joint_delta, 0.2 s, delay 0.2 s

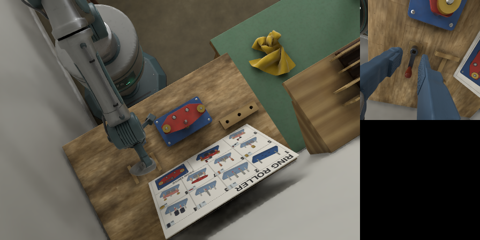R joints 5 11 112 0 57 86, 481 -39 87, 0 0 -100, 100 -2 0, 34. Torso joints 39. Camera 633 26 1033, -15 9 -98, 52 85 0

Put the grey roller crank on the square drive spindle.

R500526525503454493500
